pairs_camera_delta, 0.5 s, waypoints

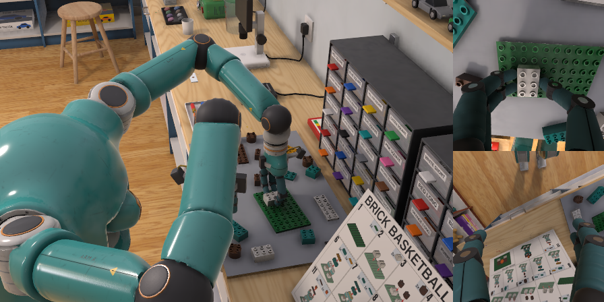R -11 146 985, 1 82 57, 18 -56 81, 126, tips 0 -75 146, 12 74 147, -12 74 147. L 126 117 1450, 3 82 57, 32 53 -78, 32, tips 0 24 145, 12 -25 146, -12 -24 146. Base. Camera 955, -1 -82 -57

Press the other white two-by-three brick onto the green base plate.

R: position x=+0 y=+0 z=+0 | L: position x=-5 y=-20 z=-45 rotation rx=+0.1 ry=+14.8 rz=+10.1 grip=+25 thumb thumb_x=+0 thumb_y=+13 thumb_z=+0 index index_x=+0 index_y=-12 index_z=+0 middle middle_x=+0 middle_y=-13 middle_z=+0 | base forward=+0 left=+0 turn_left=+0.0
